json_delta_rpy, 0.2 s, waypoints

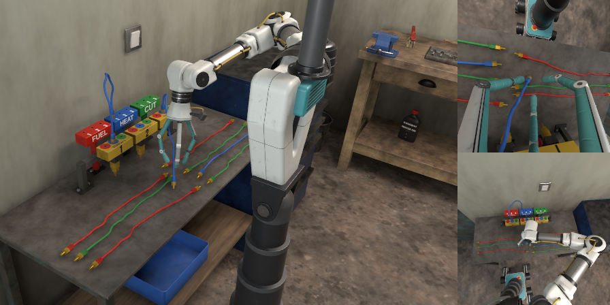R 409 -153 105, -10 24 -97, 41 90 18, 47, tips 0 -31 199, 25 15 199, -25 15 199. Base. Camera -289 877 929, 38 -76 -53, -87 -49 8

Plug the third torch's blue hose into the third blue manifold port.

{"arm": {"position": {"x": 6.5, "y": -4.7, "z": -24.2}, "rotation": {"roll": -0.2, "pitch": -0.4, "yaw": 0.1}, "thumb": {"thumb_x": 0.0, "thumb_y": -0.1, "thumb_z": 0.0}, "index": {"index_x": 0.3, "index_y": 0.2, "index_z": 0.1}, "middle": {"middle_x": -0.2, "middle_y": 0.2, "middle_z": 0.1}}, "base": {"forward": 0.2, "left": -0.1, "turn_left": 0.0}}
